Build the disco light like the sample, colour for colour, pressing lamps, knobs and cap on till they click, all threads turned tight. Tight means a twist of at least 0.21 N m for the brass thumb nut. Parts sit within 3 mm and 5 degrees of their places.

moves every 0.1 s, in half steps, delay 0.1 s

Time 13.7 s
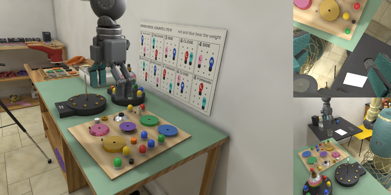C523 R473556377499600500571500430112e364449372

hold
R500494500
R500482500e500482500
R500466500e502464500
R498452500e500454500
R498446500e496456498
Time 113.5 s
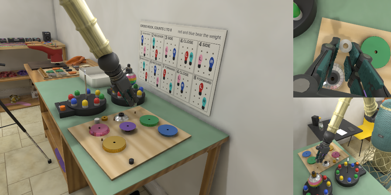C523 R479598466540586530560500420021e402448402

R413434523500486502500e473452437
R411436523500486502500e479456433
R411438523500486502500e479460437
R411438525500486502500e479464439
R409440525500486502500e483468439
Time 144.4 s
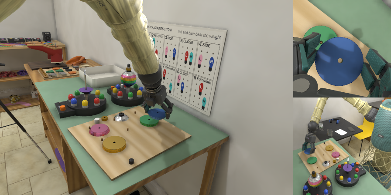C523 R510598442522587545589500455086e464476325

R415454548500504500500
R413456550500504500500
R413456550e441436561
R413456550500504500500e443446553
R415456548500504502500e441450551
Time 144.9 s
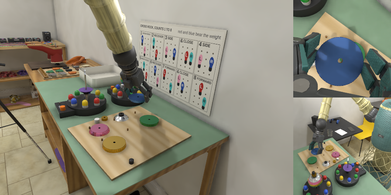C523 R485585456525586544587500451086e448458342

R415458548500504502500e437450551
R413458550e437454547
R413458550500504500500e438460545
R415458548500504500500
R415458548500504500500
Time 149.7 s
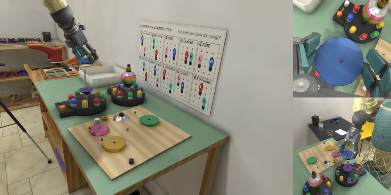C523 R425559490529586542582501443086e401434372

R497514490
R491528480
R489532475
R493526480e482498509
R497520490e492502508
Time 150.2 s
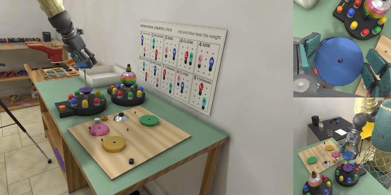C523 R423565486529586542582501443086e396433375

R500516498
R498512500
R498510500
R500508498
hold
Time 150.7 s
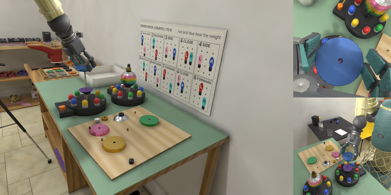C523 R423567486529586542582501443086e394433377

hold
R500506500
R502504502
hold
hold
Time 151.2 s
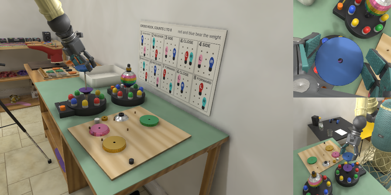C523 R423567486529586542582501443086e395434376

hold
R500504498
R498504496
hold
hold
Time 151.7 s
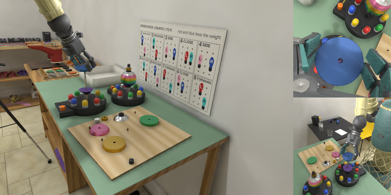C523 R423567485529586542582501443086e394433376

hold
R500504502
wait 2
R502504502
R504504500
hold
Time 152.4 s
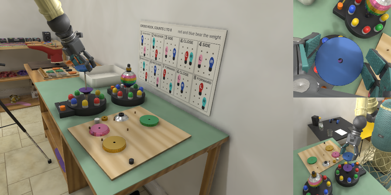C523 R423567485529586542582501443086e395434376

hold
hold
R502490500
R502478500
R502474506
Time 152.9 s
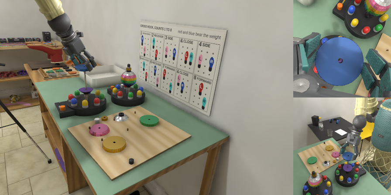C523 R423564486529586542582501443086e396433374

R503478514
R505478522
R507478522500500502500
R505482516
R502490508
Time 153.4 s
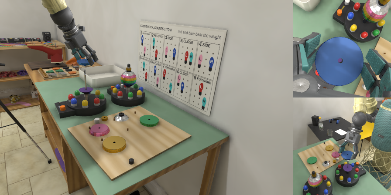C523 R425560490528587542582501443086e402435372

R500496504
hold
hold
R500500500
R498502500
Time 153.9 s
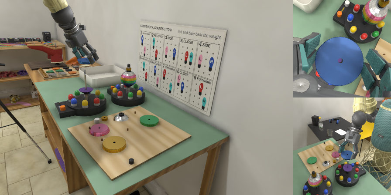C523 R425559490528586542582501443086e402435372

R494514492498500500500e504502502
R493526482496500502500e504502506
R493532480e493500510
R493528484e487498511
R495520490
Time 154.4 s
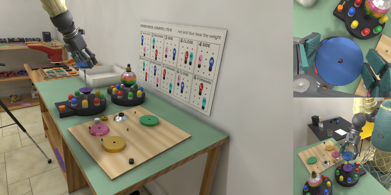C523 R424565487527587540582501443086e401435374

R498514496
R500512500
R500510500
R500506500
hold
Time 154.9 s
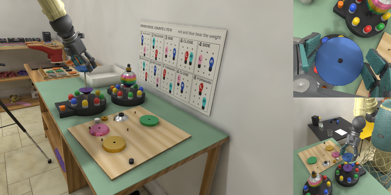C523 R423568486527587540582501443086e399435377

hold
R498516500
R498534500
R500534502
R500522500
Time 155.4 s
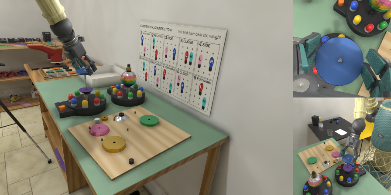C523 R423574487527587540582501443086e396436382

R500510498
R500508498
hold
hold
hold
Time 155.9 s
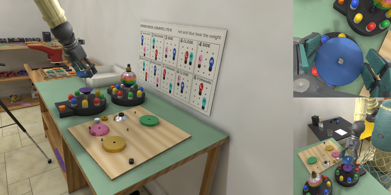C523 R423575486527587540582501443086e394436383

hold
Re516504495
Re537508488
Re549512483
R500500500e555514481
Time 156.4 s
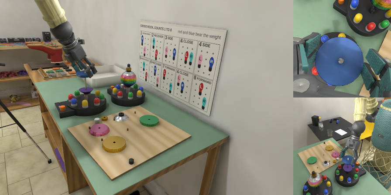C523 R423575486527587540582501443086e400437381

Re561518481
Re563520481
Re567524481
Re567526479
R500510500e559528489
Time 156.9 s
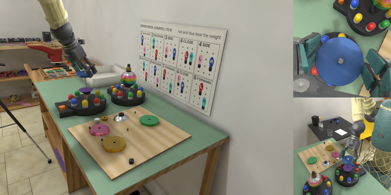C523 R423575486527587540582501443086e417443376

R500540500e527524519
R500568500e499518548
R498578500e487518559
R498572498
R500548498
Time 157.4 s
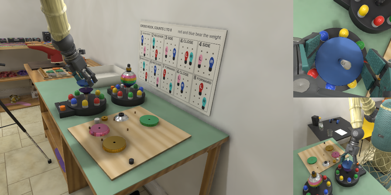C523 R423591486527587540582501443086e420449386

R500522500
R500506500
hold
hold
R500500500500500500517
hold
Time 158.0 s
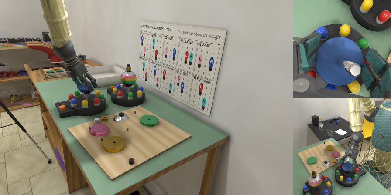C523 R423594486527587540582501443086e420450388

hold
hold
R496492496
R491472485
R485448473
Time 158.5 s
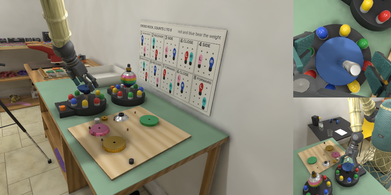C523 R423591485527587540582501443103e419448386

R484426457496500502500e502466420
R493424444492500506500e525474397
R514442431490500507500e548492392
R536468426490500507500e565510397
R554496425488500507500e575524408
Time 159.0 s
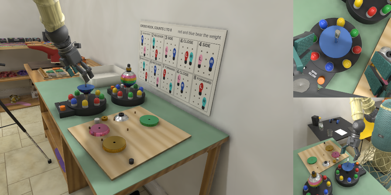C523 R423576472524590536582501443103e426443361

R568518425488500507503e576536420
R576530428488500507500e574542430
R580536432488500507500e569544438
R581538438488502507500e565548443
R585536450488502507500e561552451
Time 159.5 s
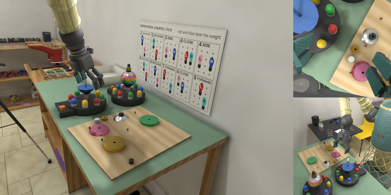C523 R444583451517595526582501443106e445454342

R590536463488500507500e556554463
R595536475488500507503e553556477
R599536489488500505500e550556495
R600534503488500505500e548554508
R600534511488500505500e543554520
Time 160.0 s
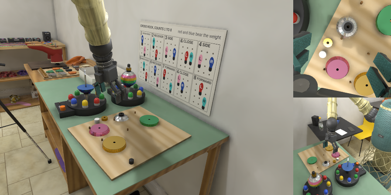C523 R467591445510598516582501443109e460470336

R599534515488500505500e539554528
R599532517490500505500e536554534
R599534517490502505500e534554538
R595540517490502505500e532556546
R583544516490500505500e526554545
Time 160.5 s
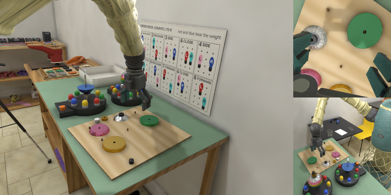C523 R494601448503600505582501442109e470485345

R560536511492500504500e518540537
R536524506496500502500
R514508503
R502500502500500498500
hold
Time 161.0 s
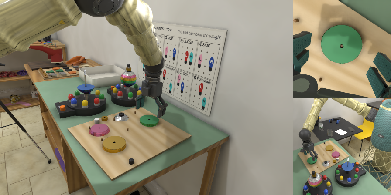C523 R505608450499600500582501443109e473492350

hold
hold
R498524500
R498546502
R500552502
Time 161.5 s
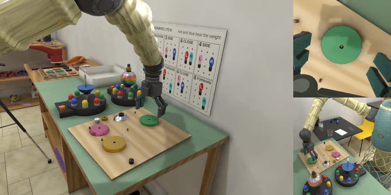C523 R505611451500600500582500442109e473494352

R500542502e509522513
R498526500e508518506
R498514500
R498506500
hold
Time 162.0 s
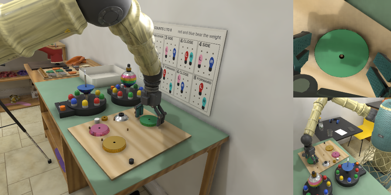C523 R505619451500600500582500442109e475497354

hold
R500498502500500500460
R500498502500500500460
R500500500500500500460
R500500500500500500460
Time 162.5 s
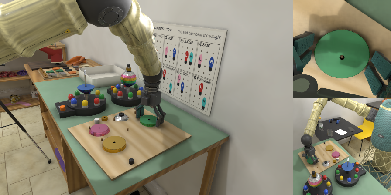C523 R505619451500600500582500443088e475497354

R500498500500500500490
R500484500500500500490
R498470500500500500490
R492460504
R486458507
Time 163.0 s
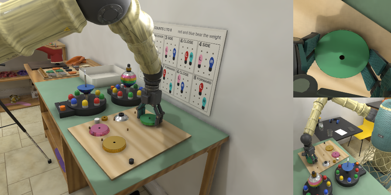C523 R505614451500600500582500442088e474494353

R473444517e486472497
R459432524e482466501
R440428533e475458511
R426432542e471456521
R417438548e469456526
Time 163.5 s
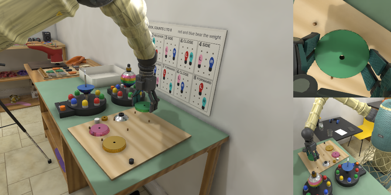C523 R492598458500600500582500443088e468484354

R413444550e466460532
R409446549e466462534
R409448549e466464536
R409446551e464464536
R409450549e462468538
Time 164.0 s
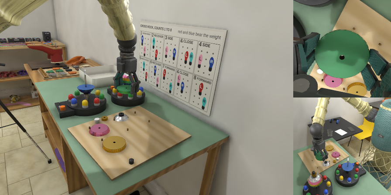C523 R469583472500600500582500442088e458473364

R409450551e460468538
R411448551e460470540
R409448551e458470540
R409450551e456472542
R411454549e456476542
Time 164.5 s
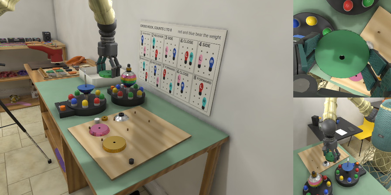C523 R447571484500600500582500442088e447465375

R413460548e458480542
R424472542e464486538
R440482533
R463490522
R481494511
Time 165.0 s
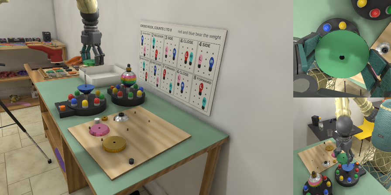C523 R428563495500600500582499442088e437461384

R492498504
hold
hold
hold
R493504482
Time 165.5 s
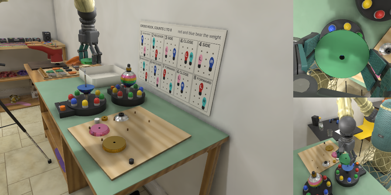C523 R426563496500600500582500442088e437461385

R486510463
R483512451
R482514453e508490468
R488516467
R495516482
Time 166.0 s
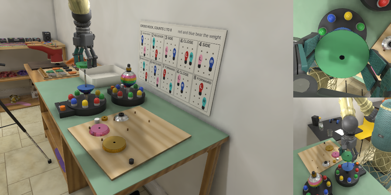C523 R422567485500600500582500442088e438458378

R496514492
R498510498
R500510500
R500510500
R498508500
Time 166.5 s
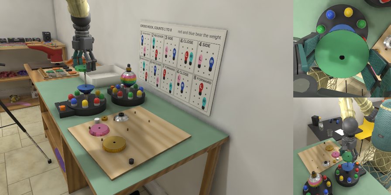C523 R422570485500600500582500442088e438458378

hold
hold
hold
R500516498
R500532498
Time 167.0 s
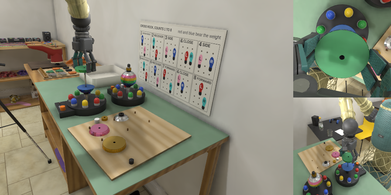C523 R422572485500600500582500442088e438459379

R500534498
R498524498
R498512498e508508504
hold
hold
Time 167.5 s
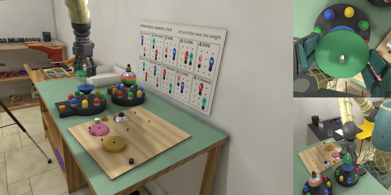C523 R422576485500600500582500442088e439460381

hold
R498498498
R498492498
R498494498
R498500498
R498508498
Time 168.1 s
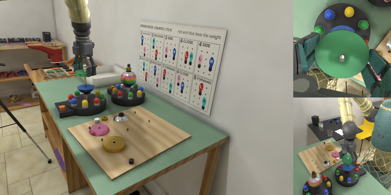C523 R422576485500600500582500442088e439460381

R498512498
hold
hold
R500500500
R502492500
R502494500
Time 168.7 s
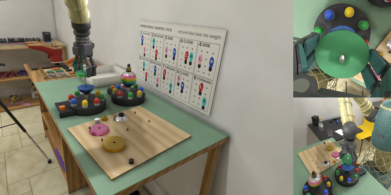C523 R422576485500600500582500443088e439460381

R500500500
R500508500
R500512500
hold
hold
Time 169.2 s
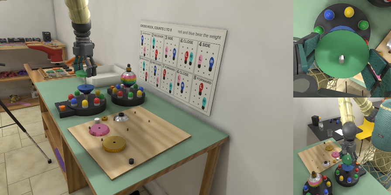C523 R422576485500600500582500442088e439460381

R500500502
R500492502
R500494502
R500500500
R500508500
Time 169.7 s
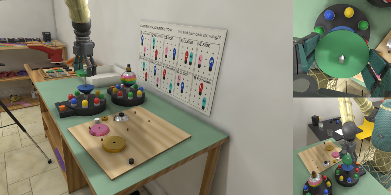C523 R422576485500600500582500442088e438460381

R500510500
R500508500e506508502
hold
hold
hold
